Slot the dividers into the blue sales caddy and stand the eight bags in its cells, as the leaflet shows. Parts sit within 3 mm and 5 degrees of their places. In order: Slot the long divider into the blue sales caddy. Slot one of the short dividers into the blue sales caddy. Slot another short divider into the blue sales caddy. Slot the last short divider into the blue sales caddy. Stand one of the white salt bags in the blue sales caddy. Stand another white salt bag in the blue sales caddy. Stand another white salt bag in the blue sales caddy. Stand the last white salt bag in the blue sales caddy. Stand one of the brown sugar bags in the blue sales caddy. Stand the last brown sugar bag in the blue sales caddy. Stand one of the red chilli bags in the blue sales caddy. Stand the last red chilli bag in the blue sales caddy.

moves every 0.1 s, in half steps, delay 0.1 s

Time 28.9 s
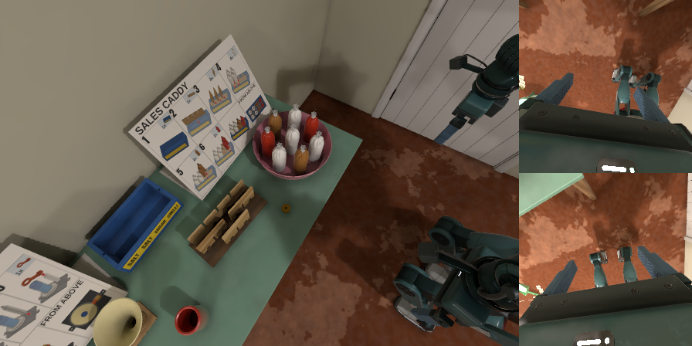C563 R615641349500600500570500571110e688598363 L574638254499600499570501572110e600598185

hold
R500496500 L500496500
R500486500e500488500 L500486500e500488500
R500474500e500472500 L500474500e500474500
R500462500e500460500 L500462500e500462500
R500454500e500456498 L500454500e502456500
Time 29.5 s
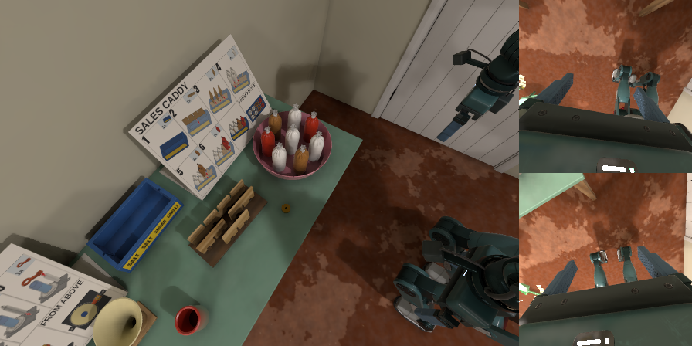C563 R615636349500600500570500571110e688593363 L574632254499600499570501572110e600593185

R500448500e498456498 L500448500e502454502
R500454500e498458500 L500454500e502456500
R500458500e500458500 L500458500e500458500
R500460500e500458500 L500460500e500458500
R500458500e500458500 L500458500e500458500
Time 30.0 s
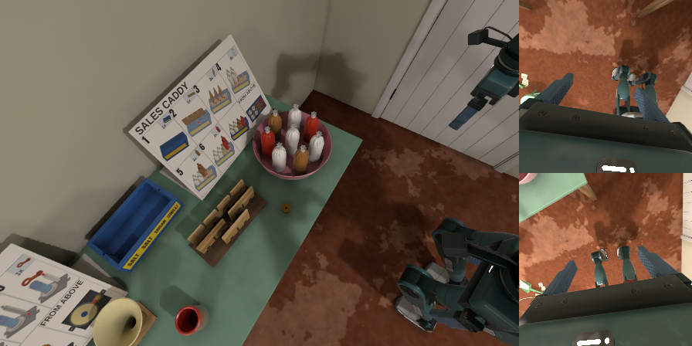C563 R615623349500600500570500571110e688582363 L574620254499600499570501572110e601581185

R500458500e500458500 L500458500e500458500
R500458500e500458500 L500458500e500458500
R500458500e500458500 L500458500e500458500
R500460500e500458500 L500460500e500458500
R500460500e500460500 L500460500e500458500
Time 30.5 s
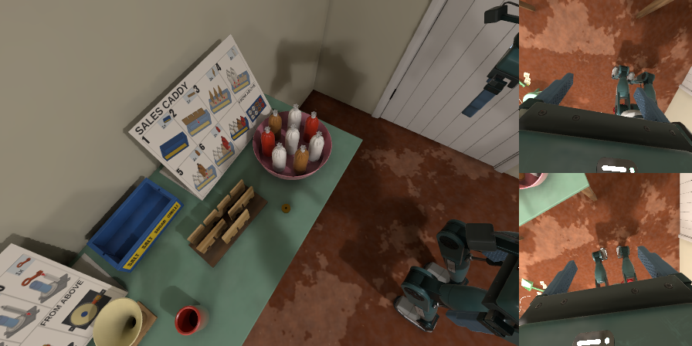C563 R615612349500600500570500571110e688570363 L574609254499600499570501572110e601570185

R500460500e500460500 L500460500e500460500
R500460500e500460500 L500460500e500460500
R500462500e500460502 L500462500e498462500
R500468500e501462504 L500468500e496462497
R500478500e501470504 L500478500e496472497
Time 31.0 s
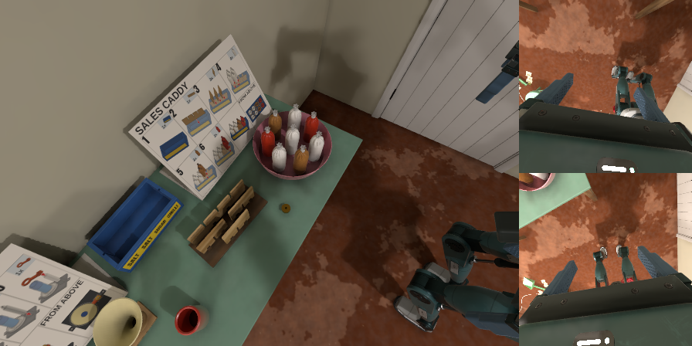C563 R615602349500600500570500571110e688560363 L574599254499600499570501572110e600560185

hold
hold
hold
hold
hold
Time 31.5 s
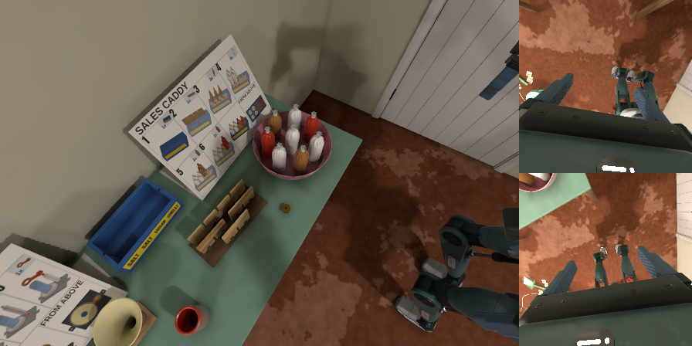C563 R615601349500600500570500571110e688558363 L574598254499600499570501572110e600558185

hold
B501502499
B503505498
B506508497
B509512495
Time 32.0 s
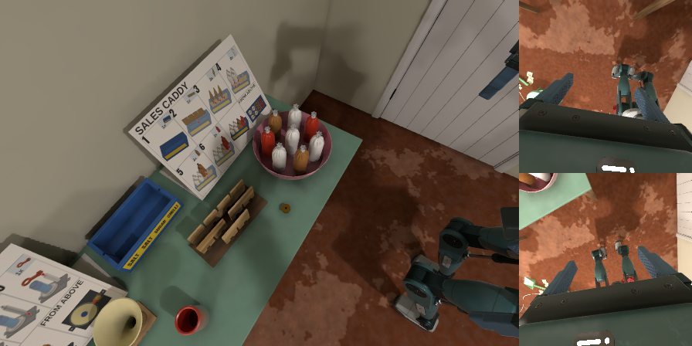C563 R613601349500600500571500571110e686558363 L571597254499600499570501571110e598558185

B511515494
B513518493
B515521492
B517524490
B518527489
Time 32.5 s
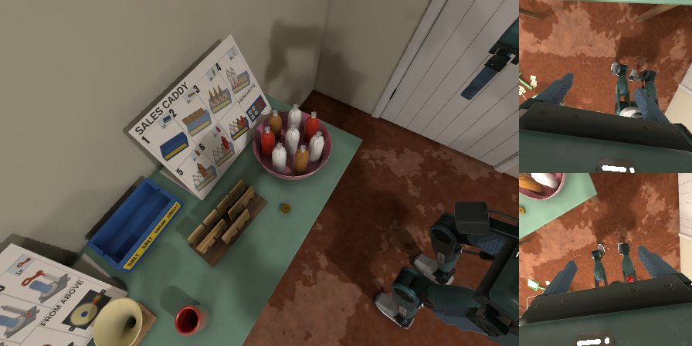C563 R604601349500600500573500569110e677558361 L559597256499600499572501569110e583558186

B520529488
B522531487
B524533486
B525535486
B526536485
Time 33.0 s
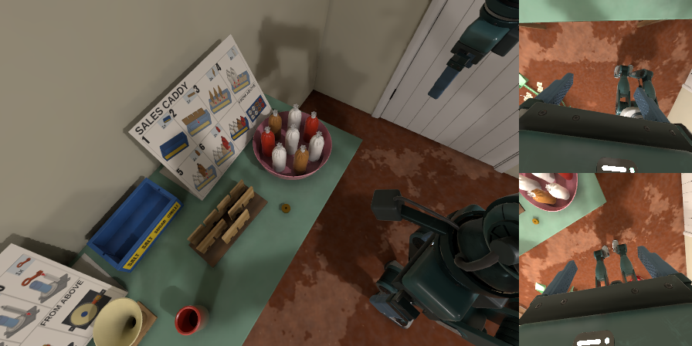C563 R588601350500600500576500565110e661558359 L539597259499600499575501566110e559558188

B527537485
B527538484
B528540484
B528540483
B529540484
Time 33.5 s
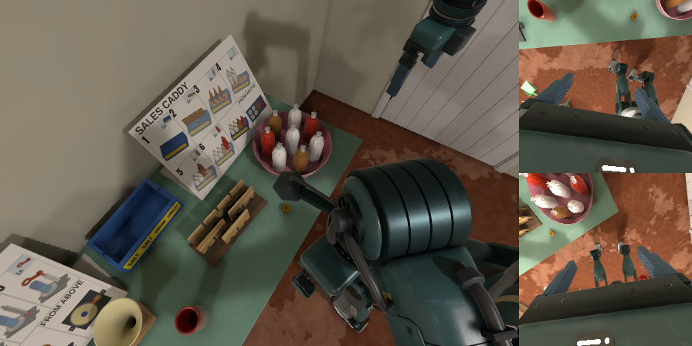C563 R567601352500600500580500560110e642558356 L511598265499600499579501561110e530558192

B528540484
B528539484
B528538484
B527538484
B526537485
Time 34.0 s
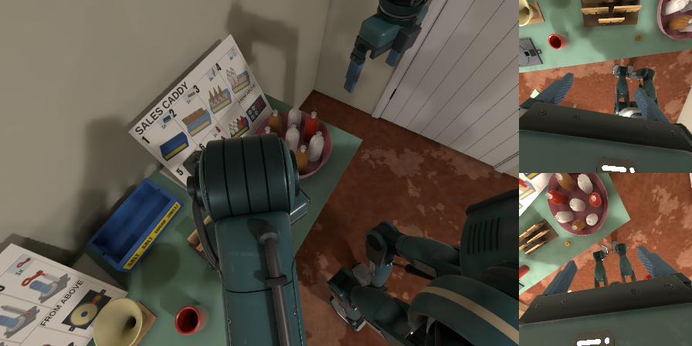C563 R549601356500600500583500556110e623558355 L489597271499600499582501557110e501558198

B525535486
B524533487
B522531487
B520529488
B518526489
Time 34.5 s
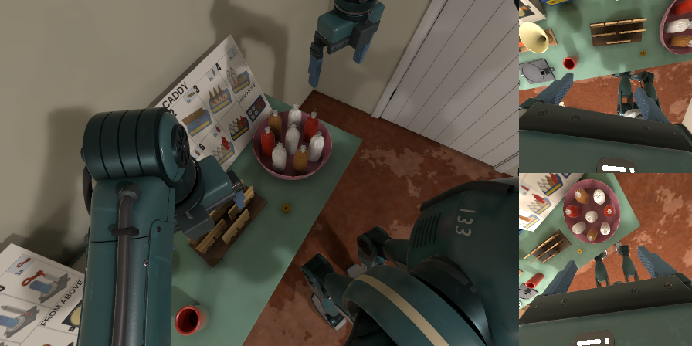C563 R533601359500600500586500551110e607558355 L469598278499600499585501552110e478558204

B517524490
B515521491
B513518493
B510515494
B508512495
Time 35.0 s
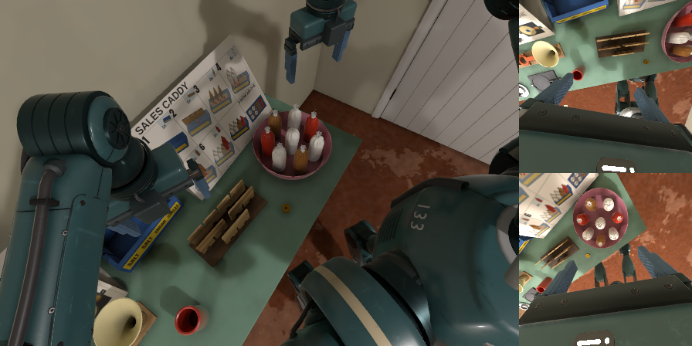C563 R523601362500600500587500549110e597558356 L457598282499600499587501550110e463558209

B506509496
B504505498
hold
hold
hold
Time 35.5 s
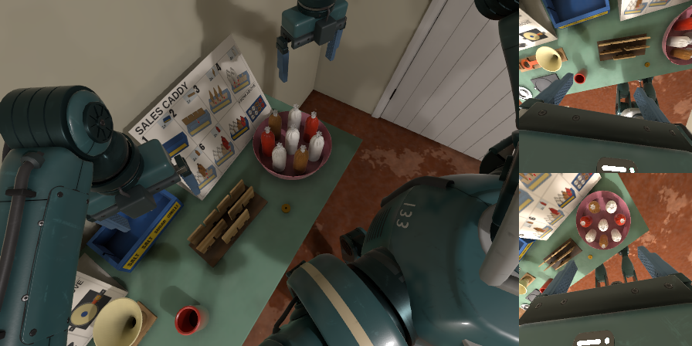C563 R521601363500600500588500548110e594558356 L454597283499600500587501549110e460558210

hold
hold
hold
hold
L496502497
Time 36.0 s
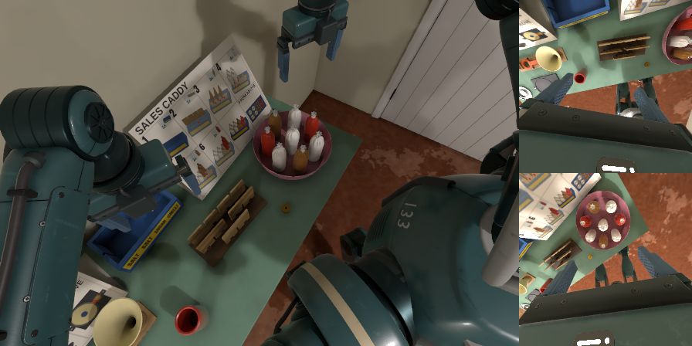C563 R521601363500600500588500548110e594558356 L454597283499600500587501549110e460558210

L493504493502500498500
L490506490505498497500e501512484
L487506485505498497500e504510480
L485508485505498497500e502514480
L483512482505500495500e498522477
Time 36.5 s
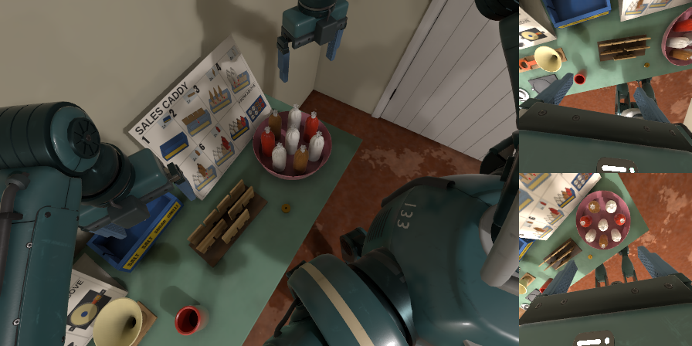C563 R521601363500600500588500548110e594558356 L451599280502600503586497550110e460561206

L481518482507500493500e497528475
L481520480507500493500e497532473
L483524482510502492500e495538475
L485528485510504492500e495540475
L484532487510504492500e494542478
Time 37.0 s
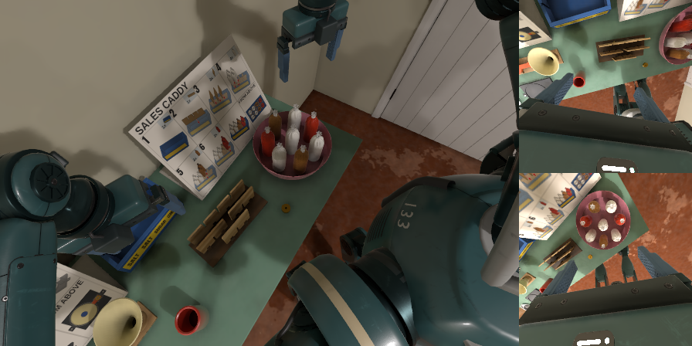C563 R521601363500600500588500548110e594558356 L446605276509599511586487549110e459571199

L488536490510506490500e491548482
L493538497510510490500e488552488
L497542504510514490500e487552493
L502544511510516490500e486552497
L506542520512518490500e482554507
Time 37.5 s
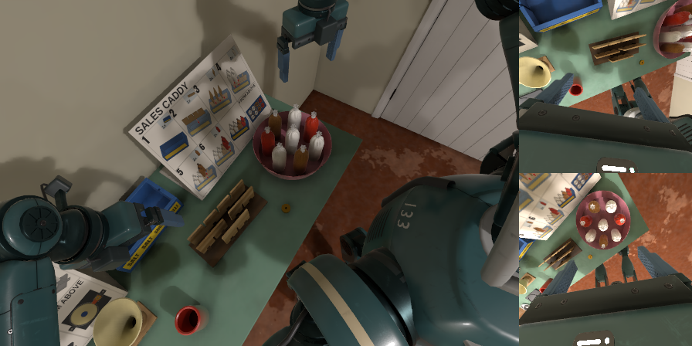C563 R521601363500600500588500548110e594558356 L445616275521596520589473536110e456584196

L511542527512522492500e479554514
L514540531511526494500e478552520
L519538538511528494500e476542530
L524534543509528496500e477536534
L528530546508530500500
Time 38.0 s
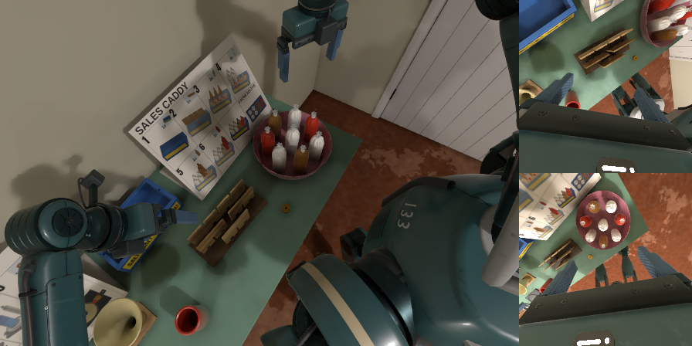C563 R521601363500600500588500548110e594558356 L450627285532592523593465511110e450596202

L530526546508534502500
Re500498500 L532522547507534505500e478514549
L532518547505534507500e478504549
Re502496500 L532514547504536511500e480492553
Re500498498 L531512543502536513500e484486552
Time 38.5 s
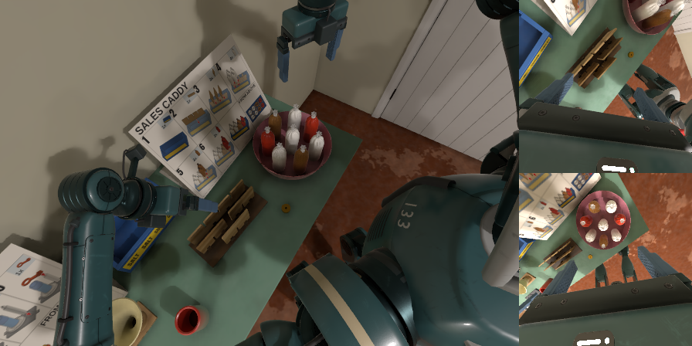C563 R521601363500600500588500548110e594558356 L457632296533593517594470483110e444600215

L524508535502532513500e489482547
L520504532501530515500e491476545
L517504528499528516500e492472539
L512502523499526518500e495470536
L507500518499524518500e498466530
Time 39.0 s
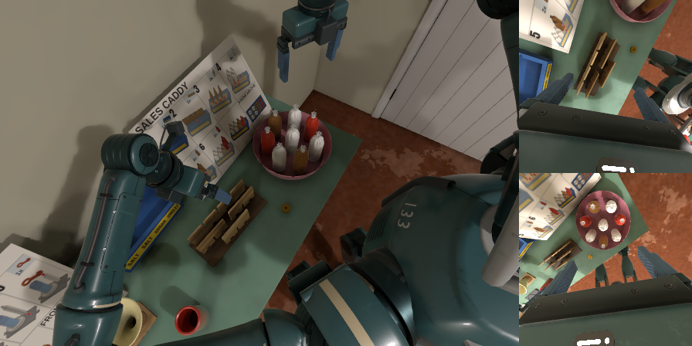C563 R521601363500600500588500548110e594557356 L462633304524597509589482457110e442593226

L503498515497522518500e501462529
L500496512497520518500e503462527
L496496509497516518500e504462519
L495494505497514516500e505466515
L493494503497512514500e506470511
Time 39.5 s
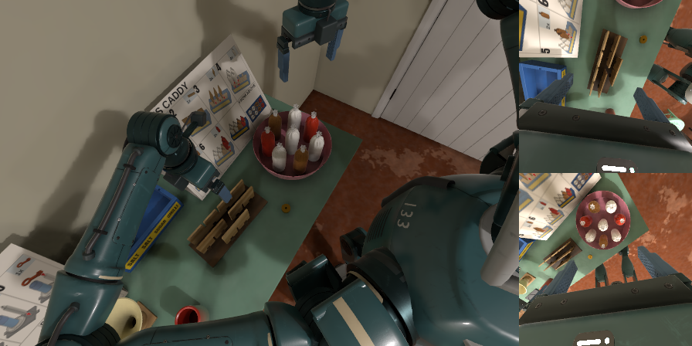C563 R521601363500600500588500548110e594558356 L462632307510599503582494443110e442583232

L492496500496510511500
L492496500496508509500e505478507
L492496500498506510500e505478505
L494496501498504508500e505482505
L496498499
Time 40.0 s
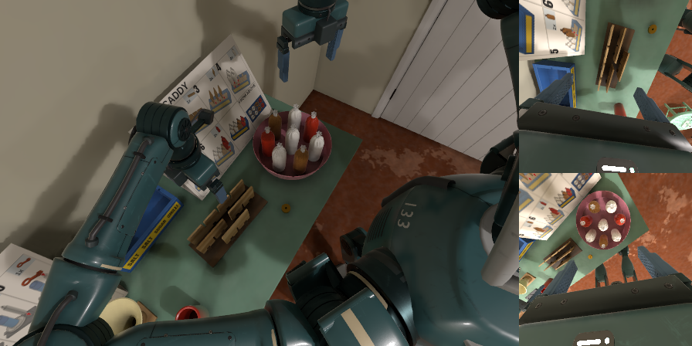C563 R521601363500600500588500548110e594558356 L460631308501600500578500437110e444578234

L498498500500502502500
hold
L500500500500500500500
hold
hold
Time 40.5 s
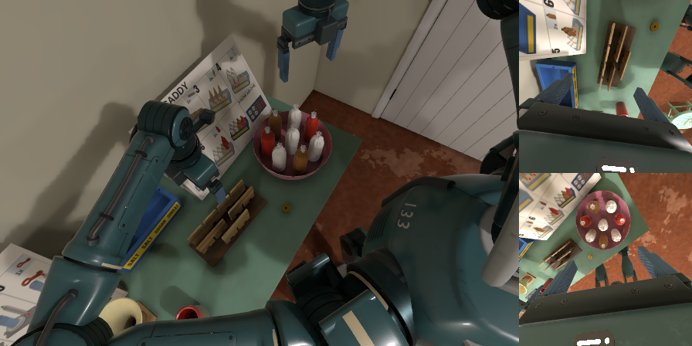C563 R521601363500600500588500548110e594558356 L460631308500600500577500436110e444578234

R514500503 L502514500500500500460
R531500506 L502530500500500500460
R559500511 L502556500500500500460
R583500514 L502580500500500500460
R599498517 L502596500500500500460e494522509
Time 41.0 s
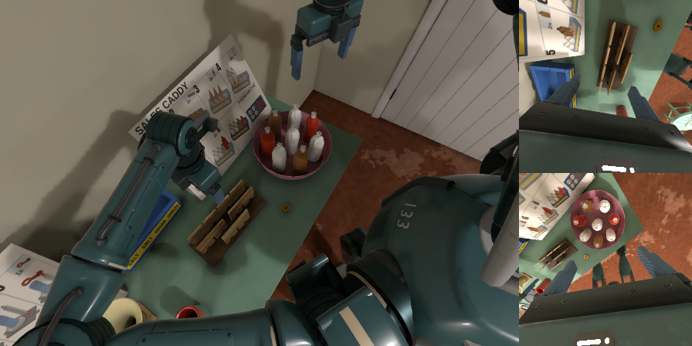C563 R532601365500600500588500548110e606558359 L460642308500600500577500436078e443581235

R604498518 L502598500500498500460e494520509
R604500518 L502590500500498500460e494522511
R604502518 L502578500500500500461e493530513
R604508518 L500554500e495528507
R603520518 L500534500e497518504
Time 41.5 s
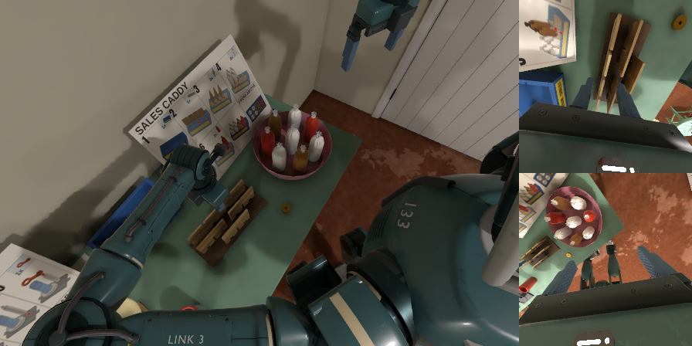C563 R560601369500600500588500548110e633561361 L461664307500600499577500437033e441588238

R595538516 L500514500e498512500
R587552515 L500504500e498506498
R581564515 L500500500e500500500
R577572515
R575574512
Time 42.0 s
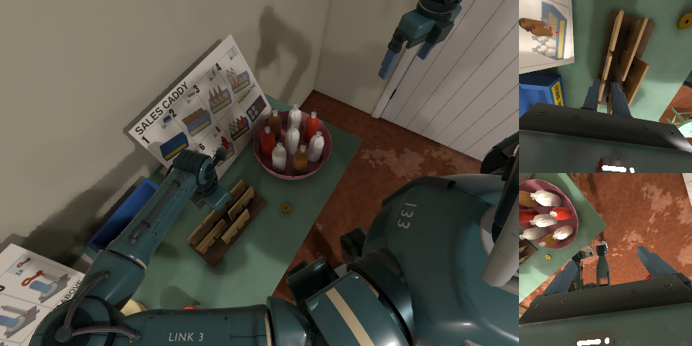C563 R583616373500600500588500548110e655574358 L461666307500600500578500437021e441589239

R573574512
R571572514
R567568513
R553552508
R534534504
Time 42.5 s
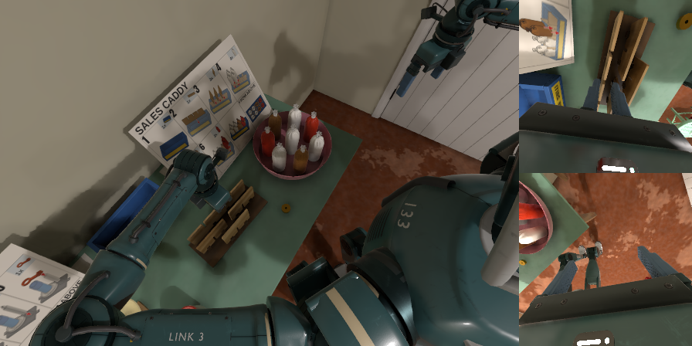C563 R600634376500600500588500548110e670588351 L461666307500600500577500437021e441589239

R516516503
hold
hold
hold
L496518497
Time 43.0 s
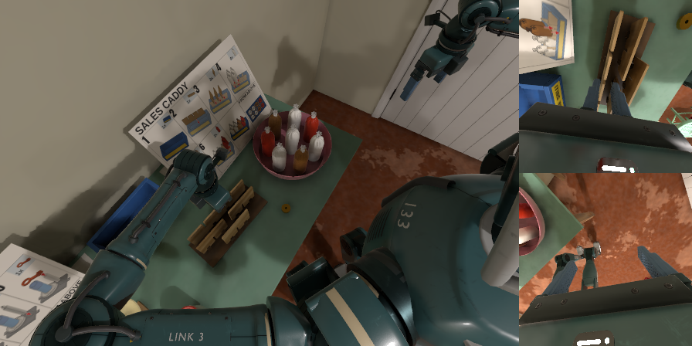C563 R602636377500600500588500548110e672589350 L461666307500600500578500437021e441589239

L493536497
L494550497
L498550500502500500495
L500538500
L500524500
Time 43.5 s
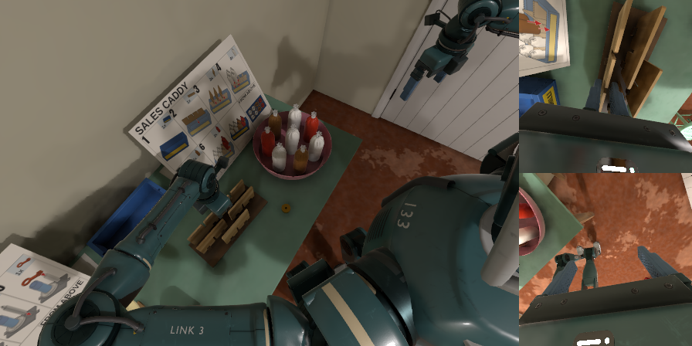C563 R602636377500600500588500548110e672589350 L460676307500600500577500437016e441593240

L500512500
hold
hold
L500500500500500500484
hold
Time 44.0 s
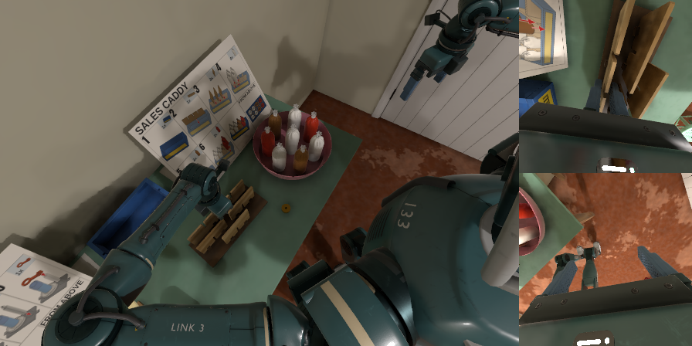C563 R602636377500600500588500548110e672589350 L460678307500600500577500437016e441594240

hold
hold
hold
hold
hold
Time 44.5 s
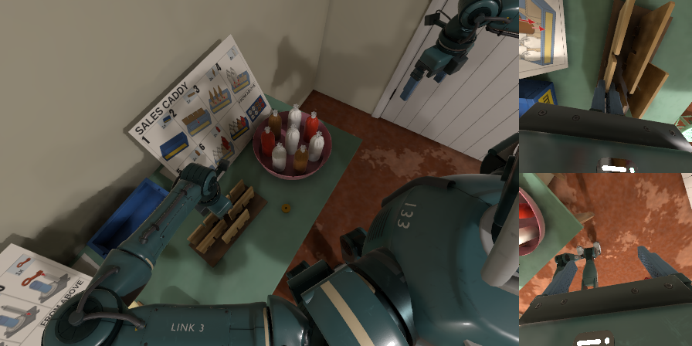C563 R602636377500600500588500548110e672589350 L460678307500600500577500437005e441594240

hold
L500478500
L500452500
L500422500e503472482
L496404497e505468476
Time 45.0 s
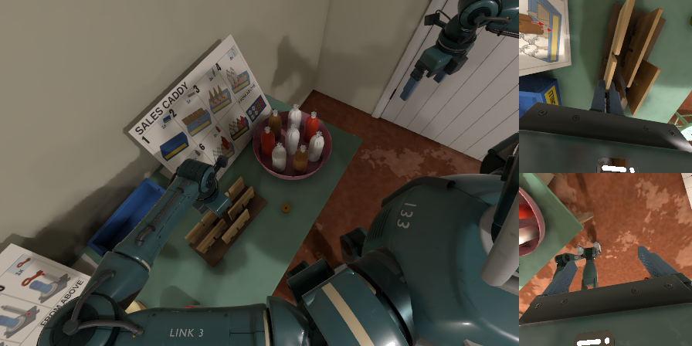C563 R602636377500600500588500548110e672589350 L460669307500600500577501437005e441591238

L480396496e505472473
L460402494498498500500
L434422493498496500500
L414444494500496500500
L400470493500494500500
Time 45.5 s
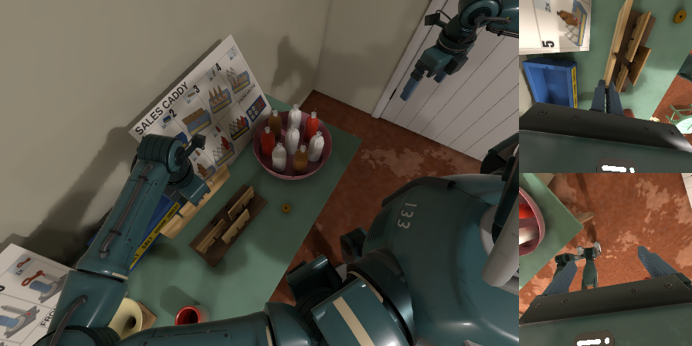C563 R602636377500600500588500548110e672589350 L444645305500600500579500439000e442587231

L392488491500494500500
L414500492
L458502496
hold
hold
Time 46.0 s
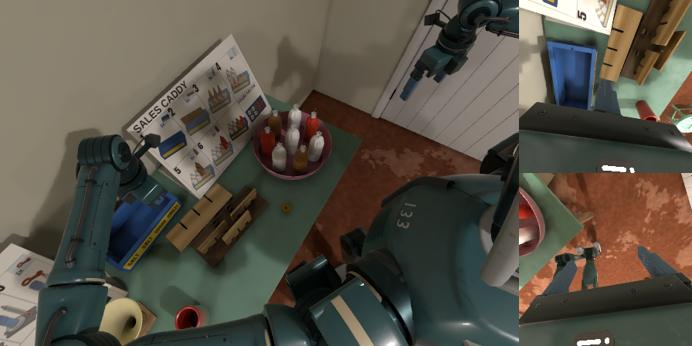C563 R602636377500600500588500548110e672589350 L430645304500600500580500440000e442588230

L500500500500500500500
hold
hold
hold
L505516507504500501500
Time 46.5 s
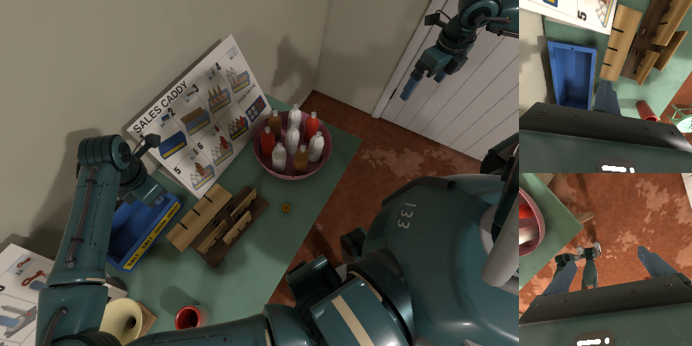C563 R602636377500600500588500548110e672589350 L430645304500600500580500440000e442588230

L511536514507498503500
L516564523513494509500
L520584532518492512500
L520596534522490512500
L518596534522488512500
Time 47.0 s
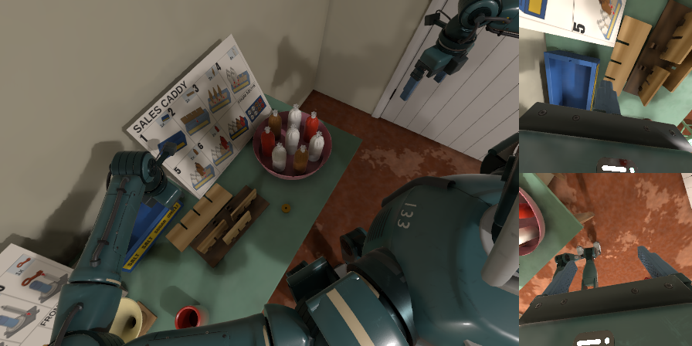C563 R602636377500600500588500548110e672589350 L434662310492599512583513446000e441593230

L513592529518488512500e497518518
L510582524513490509500e497512528
L505562517507494505500
L500540510504498503500
L499518504
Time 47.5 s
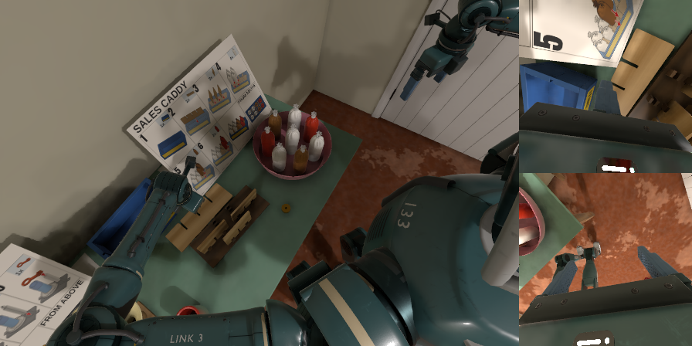C563 R602636377500600500588500548110e672589350 L436681315484597521585524453000e440597236

L500504500502500500500
hold
hold
L495518503
L493534507500502500500
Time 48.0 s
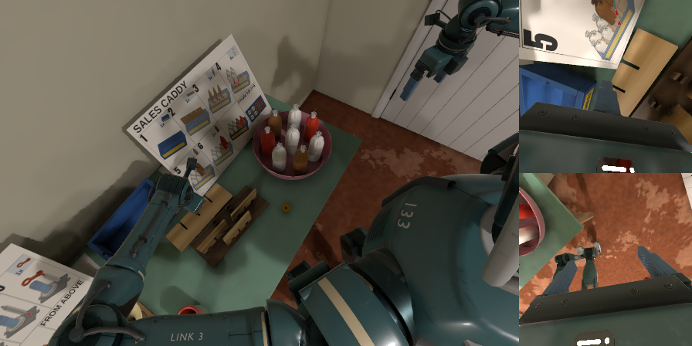C563 R602636377500600500588500548110e672589350 L436683316484596522585524453000e440597236

L492540509
L494534509
L497524507
L500514502
L502506498
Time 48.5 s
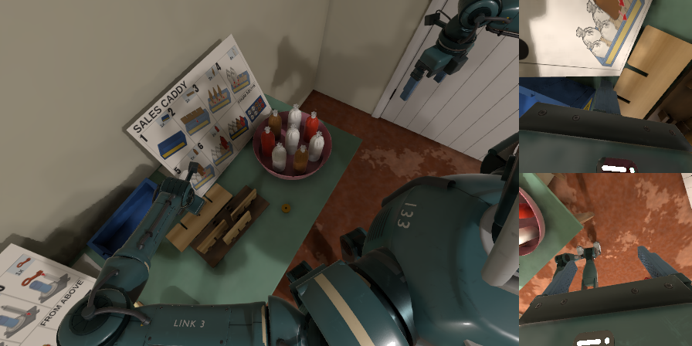C563 R602636377500600500588500548110e672589350 L434690317484596522585524453000e440600240

L505502495
L510502492
L512502492
L510502490
L510502490
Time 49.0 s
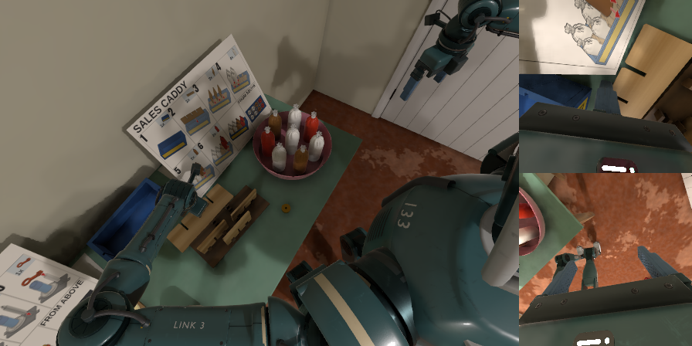C563 R602636377500600500588500548110e672589350 L436690316484596522584525453000e440600239

L510502492
L507500493e499506494
L505496497e499506494
L502486498498500500522e498500491
L504468491496502497500
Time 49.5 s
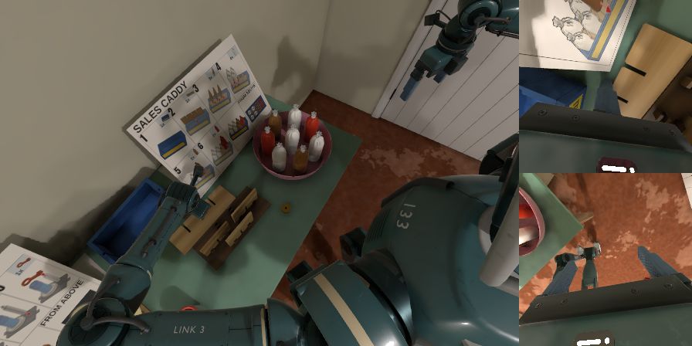C563 R602636377500600500588500548110e672589350 L438689314484596521585524453003e440601237

L506454479493506495540
L503450454485512491533
L495456430480514488540
L480470411478516488540
L466484404478516488540
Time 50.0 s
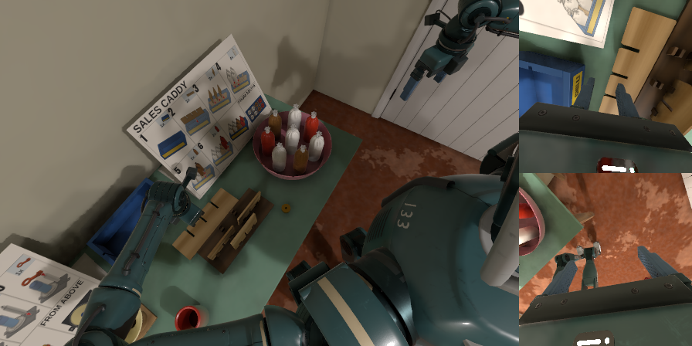C563 R602636377500600500588500548110e672589350 L437678300494599510581510442048e442598225

L457492414481512490536
L458498433487508493500
L473500462
L490502486
L498500498498500500500
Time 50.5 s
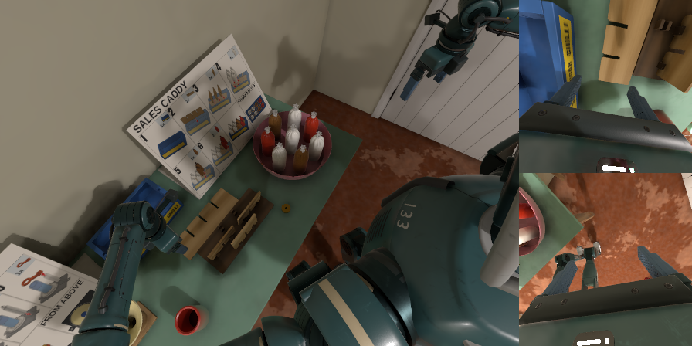C563 R602636377500600500588500548110e672589350 L430677286500600500577500436084e444600216

hold
hold
hold
L508514491500496500500
L516528483500494500500
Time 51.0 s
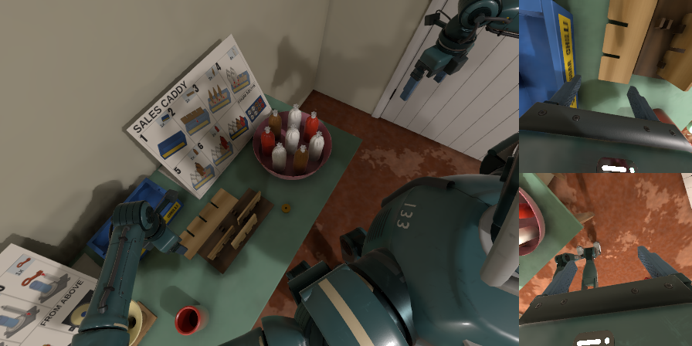C563 R602636377500600500588500548110e672589350 L430678285500600500578500437084e444600216

L518540479500494500500
L515546485502494500500
L510546492
L505538497
L500526500
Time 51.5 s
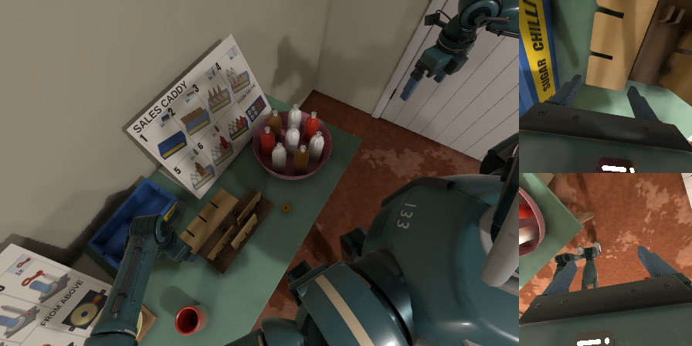C563 R602636377500600500588500548110e672589350 L433689282500600500580500440084e444602215

L498516500
L500510500e495494505
hold
hold
hold
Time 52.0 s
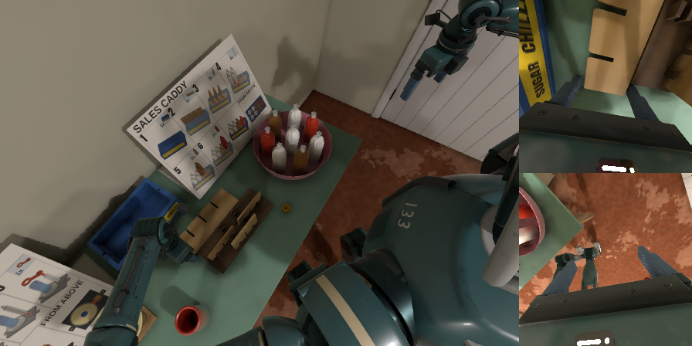C563 R602636377500600500588500548110e672589350 L433691282500600500580500440084e444601216

hold
L500504500500500500495
L500502500500500500474
hold
hold
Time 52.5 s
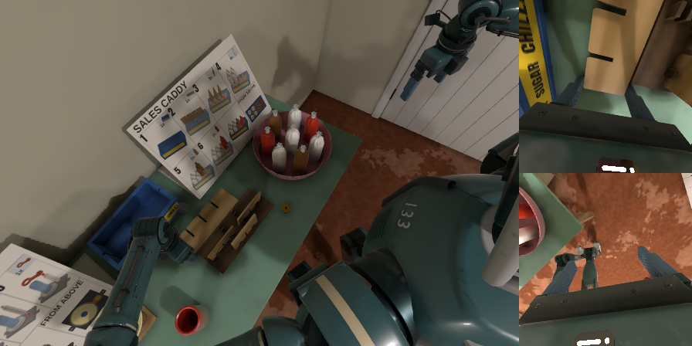C563 R602636377500600500588500548110e672589350 L433691282500600500580500440073e444601216

hold
hold
hold
R485490491497502504460 L500496500
R467480479493506507460 L500490502
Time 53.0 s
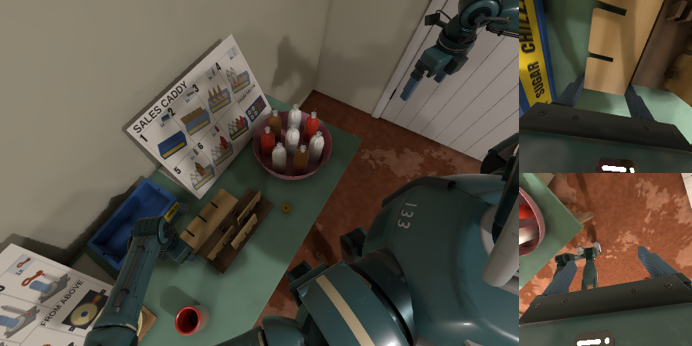C563 R601635376499600499588501548109e671589350 L433691281500600500580500440073e444601216

R438474460486510511460 L496478509502502498500
R415474445480512519460 L499466516503504494500
R402476438479514523460 L512448525505512487500
R398478436479516524460e459478525 L525436531508522481500
R396480435477516524460e459474523 L534432533508526477500
